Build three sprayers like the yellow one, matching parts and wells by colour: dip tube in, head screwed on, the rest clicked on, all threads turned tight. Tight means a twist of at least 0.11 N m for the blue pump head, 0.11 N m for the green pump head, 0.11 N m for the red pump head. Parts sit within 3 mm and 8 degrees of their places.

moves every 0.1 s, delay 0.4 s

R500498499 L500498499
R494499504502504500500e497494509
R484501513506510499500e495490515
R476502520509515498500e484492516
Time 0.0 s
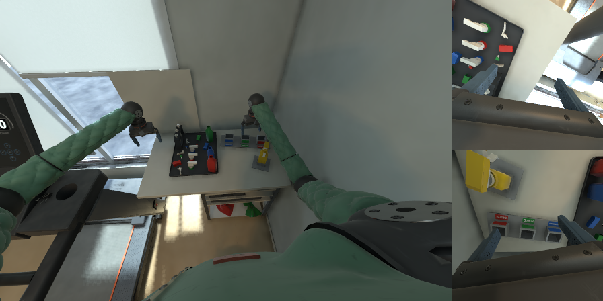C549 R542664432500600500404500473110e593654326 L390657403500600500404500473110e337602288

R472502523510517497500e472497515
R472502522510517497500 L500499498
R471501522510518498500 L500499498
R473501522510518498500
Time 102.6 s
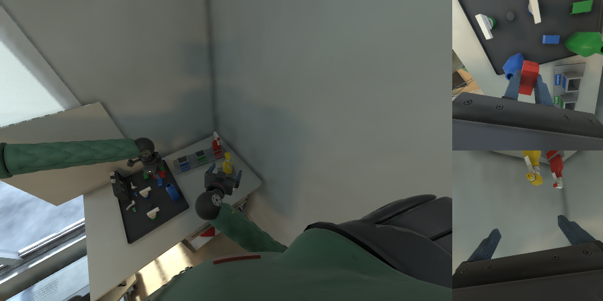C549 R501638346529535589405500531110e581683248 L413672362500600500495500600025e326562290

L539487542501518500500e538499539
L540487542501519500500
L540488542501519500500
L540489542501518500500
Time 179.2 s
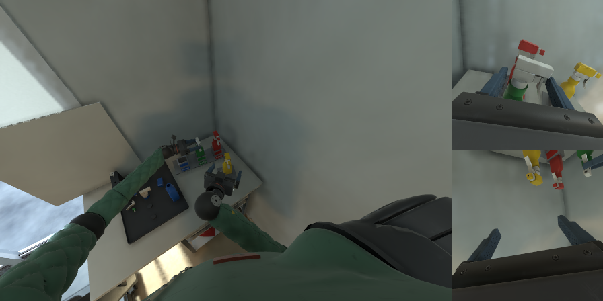C549 R501638345529535589405500531110e581683247 L456679425592505538539488408074e373646285

L462499478503501509500e468487484
L457502468507502518500e455478478
L457505462509503524460e450471476
L460507459509505526460
L461508458509507526460
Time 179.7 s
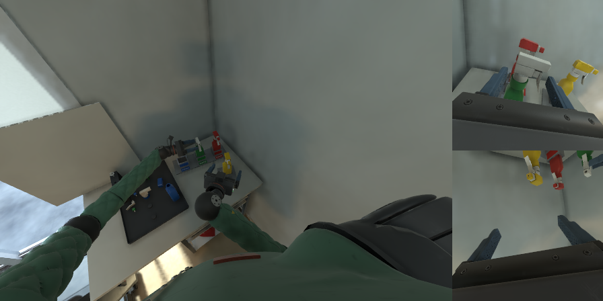C549 R501638345529536589405500531110e580683247 L449679422592508538539490408074e369646283

L462509457509508527500
L463508457508509526478
L462508457507510525500e465463480
L461510455506512525500
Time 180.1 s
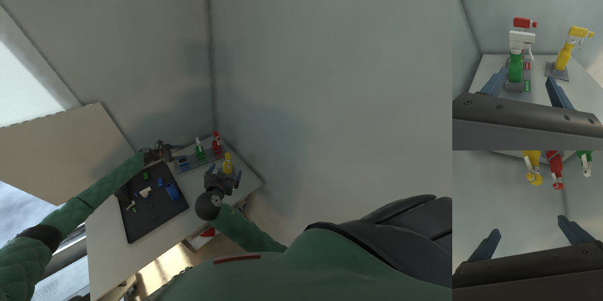C549 R501638345529535589405500531110e581683248 L433682408587533537534514407063e350635272

L462510455506513525500
L464510455505514525500
L463510455503515524500
L461510454502516524500e481472482
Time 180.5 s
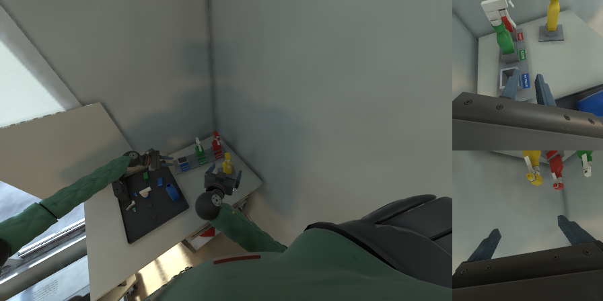C549 R501638346529535589405500531110e582683248 L416686390575558532513534407031e332621261

L463511455502516523500e484475483
L463512456501517523500e487478483
L463513455499518523500e489480484
L463514454498519522500
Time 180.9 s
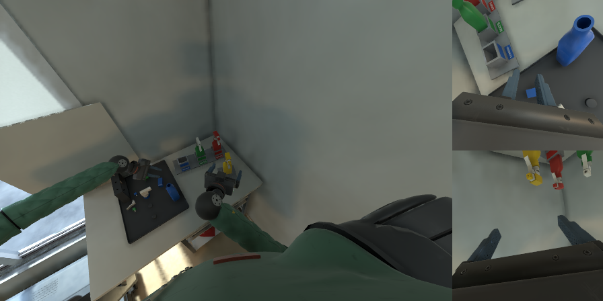C549 R501638346529535589405500531110e582683248 L400691373557579523481540410031e321607252

L465515455497518521500
L466516457496518520500
L470517463495517518500
L476518470495514515500
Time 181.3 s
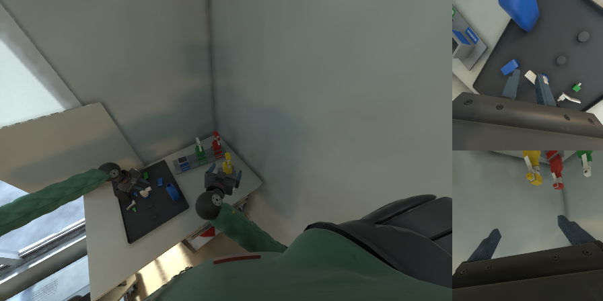C549 R501638346529535589405500531110e582683248 L384697355533593514448530420031e315597244

L483520478496512512500
L490515488497508508500
L497508494498504504500
L500501498499501502500
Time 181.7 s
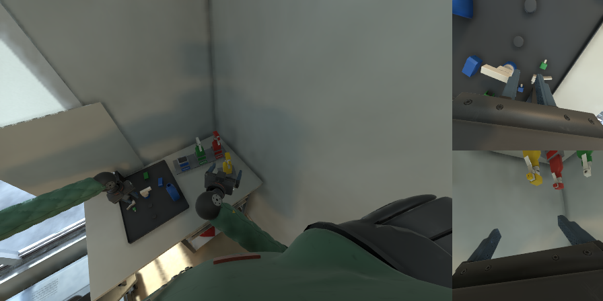C549 R501638346529535589405500531110e582683249 L370704339510599504425510435031e312592238

hold
hold
L502508500
L501518500e504508509
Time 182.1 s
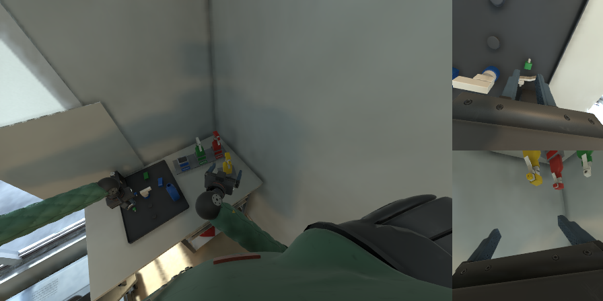C549 R502638346529536589405500531110e582683248 L366710334500600500418500442031e313593237

L501523500
L500520500
L501517499
L502513499
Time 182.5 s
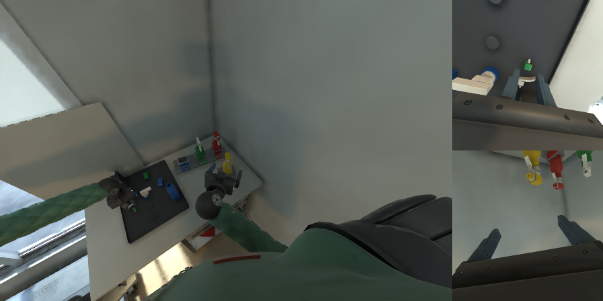C549 R501638346529535589405500531110e582683249 L366712334500600500418500442031e313594238

L501506499
hold
hold
L501498500500500500479
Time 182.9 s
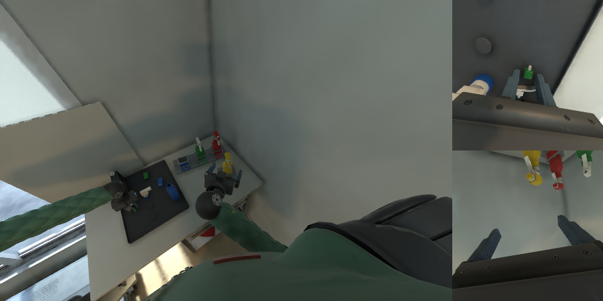C549 R501638346529536589405500531110e582683248 L366721334500600500418500442031e315598241

hold
hold
hold
hold
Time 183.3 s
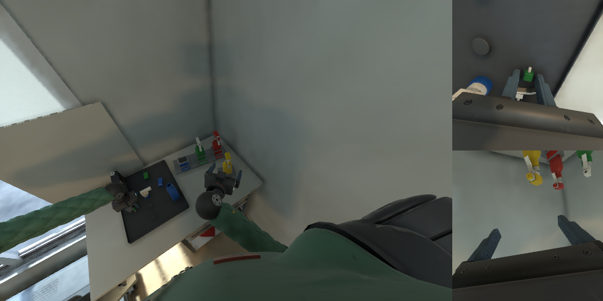C549 R501638346529535589405500531110e582683248 L366722334500600500418500442031e315599241

L501498499500500500494
L501498499500500500504
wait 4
L504484502501506500500
L509471505501513500500
L517464511500522501500
L527467517499529501500e502493523
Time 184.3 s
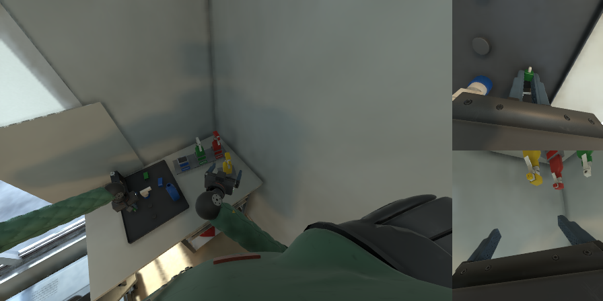C549 R501638346529535589405500531110e582683248 L366722334500600500418500442015e315599241

L532470523499533500500e504494530
L533473524500534500500e506495532
L535475525500535500500
L536475525500535500500
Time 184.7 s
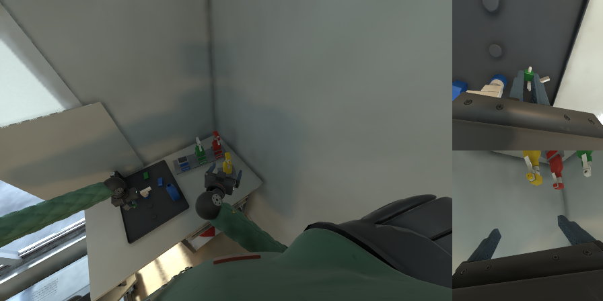C549 R502638346529535589405500531110e582683249 L370711338500600500407500462015e314596242

L537477525500535500500
L536478525500534500500
L537478526500535500500e514496541
L537478527500535500500e516494543
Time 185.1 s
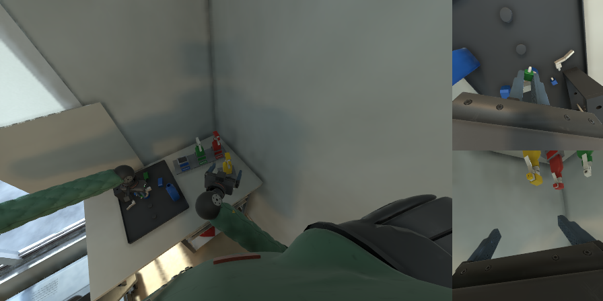C549 R501638346529535589405500531110e582683248 L384701347500600500400500510015e316593253

L537480527500534500500e517494542
L537481527500534500500
L538481527500535501500
L538481527500535500500
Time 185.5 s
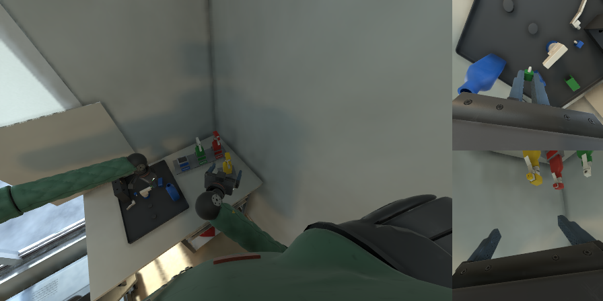C549 R501638346529535589405500531110e582683248 L398692358500600500417500556015e321592267

L538482528500535500500
L537483528500535500500e525491541
L538483528500535500500
L538483529500535500500
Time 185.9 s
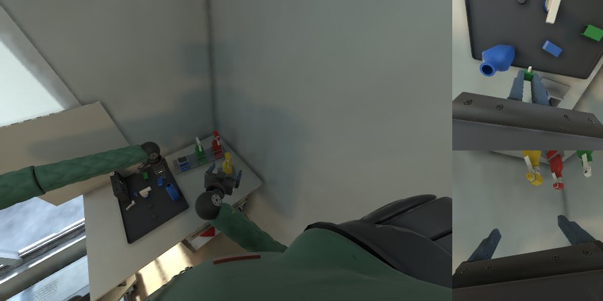C549 R501638346529535589405500531110e581683248 L413685368500600500453500588015e328589283

L537485527500534500500
L537485528501535500500
L537486529501534500500e533491536
L537487529500534500500
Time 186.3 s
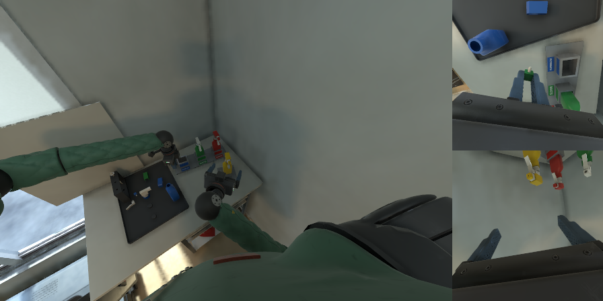C549 R501638345529535589405500531110e581683247 L428679380500600499501501600015e337585299

L537488530500534501500
L536492529500534501500
L533495528500531500500
L527498526500527500500
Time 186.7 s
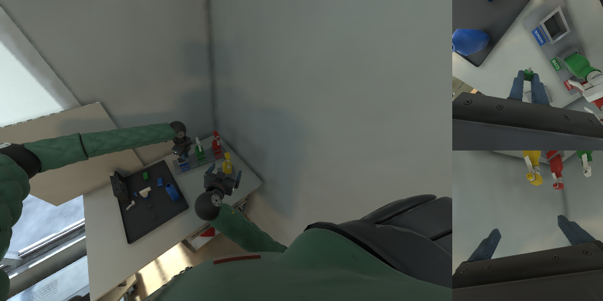C549 R501638345529535589405500531110e581683247 L443674392500600500547500588015e349583312

L519504521501523500500e527501518
L512507517501519500500
L506506509501511500500
hold
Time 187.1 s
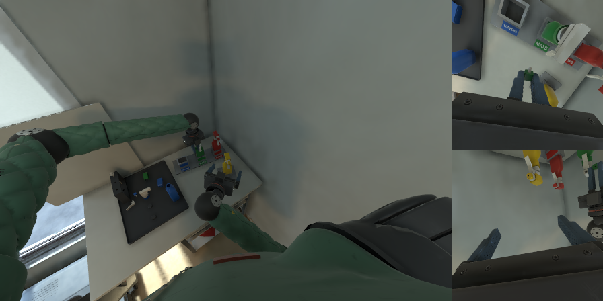C549 R501638345529536589405500531110e580683247 L456672403499600499581501558015e363580324

hold
hold
L500498499
hold
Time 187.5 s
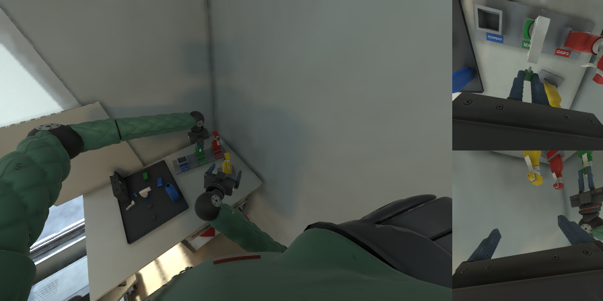C549 R501638345529536589405500531110e580683247 L461674409499600500592501539015e371580329

L500499499
L499499499
hold
hold
hold
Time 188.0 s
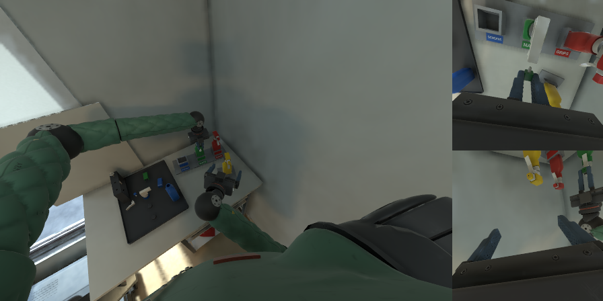C549 R501638345529536589405500531110e581683247 L461674409499600500592501539015e371580330

L500498502500500499500
L499498505501500499500
L498498506
L497498505500500500500
L497497506498500499500
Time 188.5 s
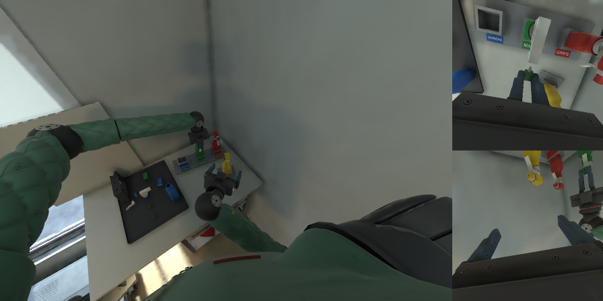C549 R501638345529536589405500531110e581683247 L461674409499600500592501539015e371580329

L497496506498500499500
L497496507498500499500
L496497508
L497497506
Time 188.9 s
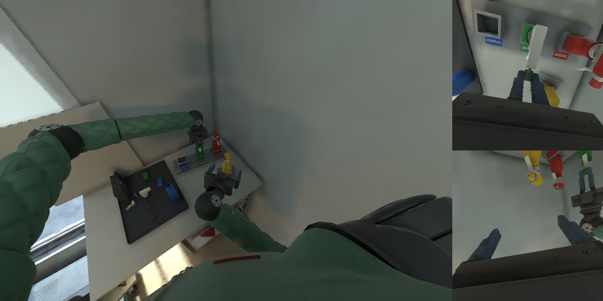C549 R501638345529536589405500531110e581683247 L460674412500600500592500539015e371581329

hold
hold
L500499498502499501500
L502500494503499501515
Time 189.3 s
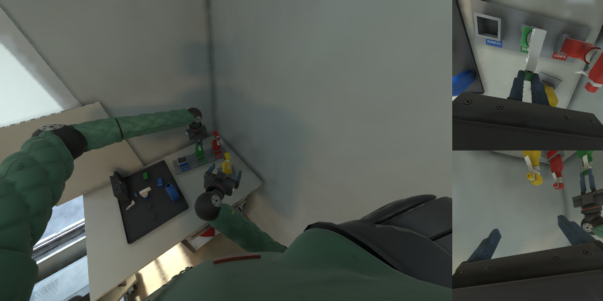C549 R501638345529535589405500531110e580683247 L459673415502600497592500539015e373581330

L502500494503500501500
hold
hold
L500498499500500500540
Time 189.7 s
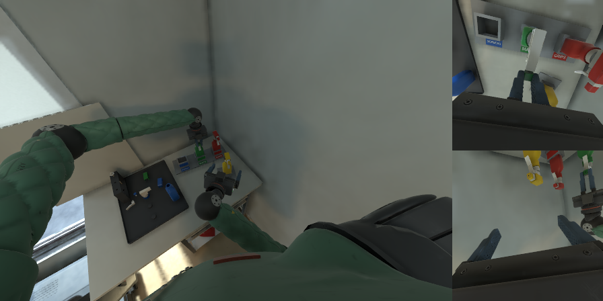C549 R501638345529536589405500531110e580683247 L459673415501600498592500540015e373581331

L497499506500500500540
L494499514500500500540e510502505
L492499518500500500538e512500507
L492499518501496500500
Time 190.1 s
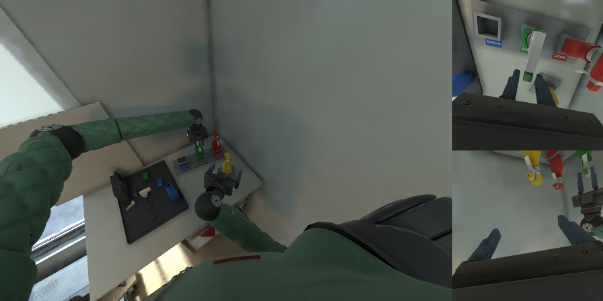C549 R501638345529536589405500531110e581683247 L459674413501600500592500539041e372581330

L494499511501478501500
L498498503500458500500
L500498499500447500500e505509500
L500498498500444500500
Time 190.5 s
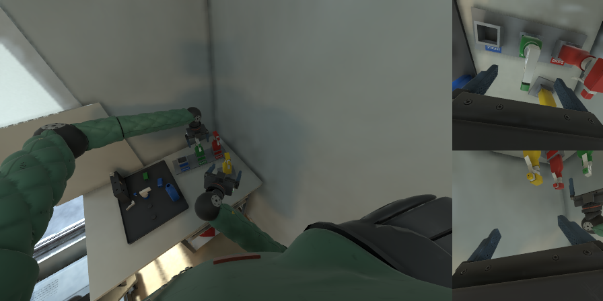C549 R501638345529536589405500531110e581683247 L457674419501600500592499540108e374581331

L500499498500445500500e505508501
L500499498500445500500
L500498500500445500500
L500499499500449500500e505509500
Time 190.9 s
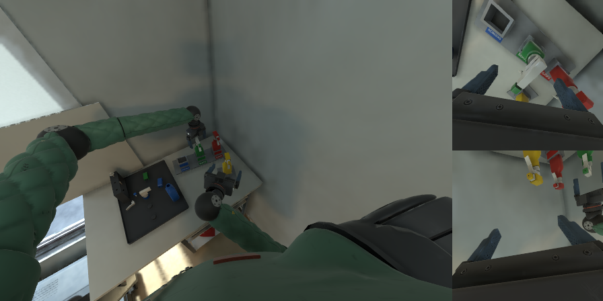C549 R501638345529536589405500531110e581683247 L456674421500600500555500584108e374583331

L500499499500466500500
L500498499500486500460
L501499499500497500460
L500500498500500500460
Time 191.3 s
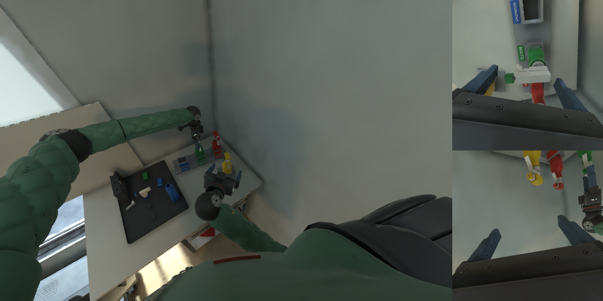C549 R501638345529536589405500531110e580683247 L456674421500600500480500598108e374585330

L500500499500501500475
L500500498
hold
hold
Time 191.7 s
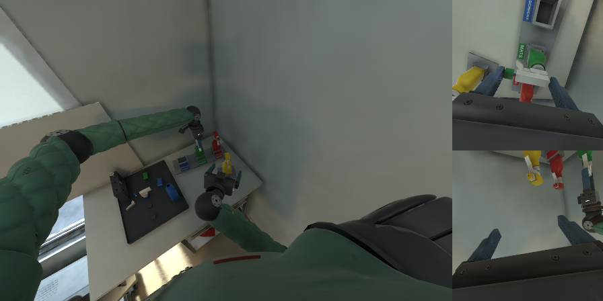C549 R501638345529536589405500531110e580683247 L456674421500600500460500592077e374586330

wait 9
L501500499500500500519
hold
hold
L500499499
L500497499
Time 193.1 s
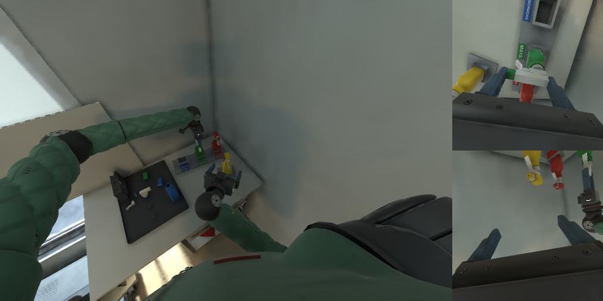C549 R501638345529536589405500531110e580683247 L456674422500600501461499592075e374586330

L498485497500497500500
L495470496500493500500
L483466492500488500500
L470475487500484500460e476491487
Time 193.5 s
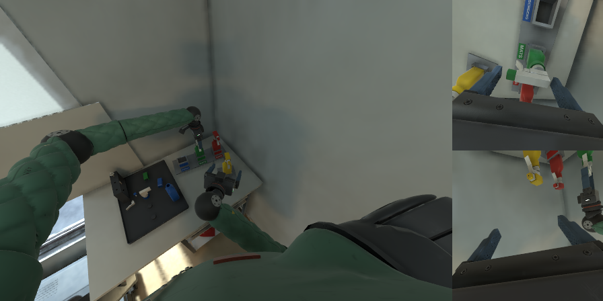C549 R501638345529536589405500531110e580683247 L456674421500600501461500592094e374586330

L456489482500480500460e469497480
L449500479500477499460e466501475
L446511477499476499460e467507472
L447515478499476500477e470510471
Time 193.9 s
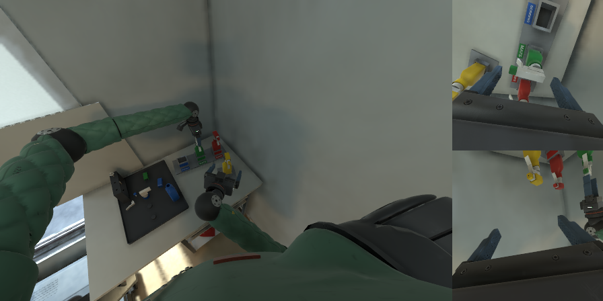C549 R501638345529536589405500531110e580683247 L453666420500600501453499588094e370583328

L448519478500476500500e472511471
L450520480500476500500e475510472
L451522479500476500500
L451523479500476501500
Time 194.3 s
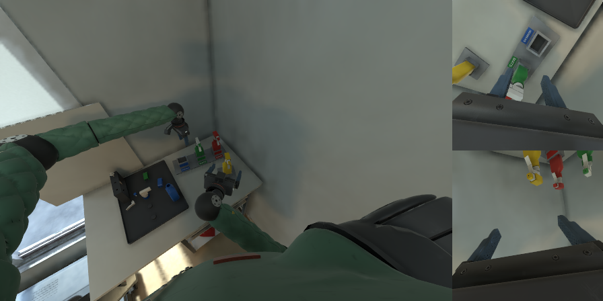C549 R501638345529535589405500531110e581683247 L434665413501600501428500569048e355582318

L451524480500477501500
L453525481500477500500e485511476
L452528480500476500500e486511476
L454529480500476500500e488512477
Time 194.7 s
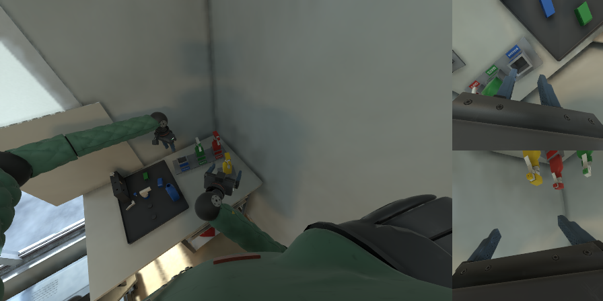C549 R501638345529535589405500531110e581683247 L413674405501600500409500541041e343585305

L456530481500476500500e490514477
L456530482500476500500e492514479
L461529484500478500500e496514485
L465530485500480501500e498514487
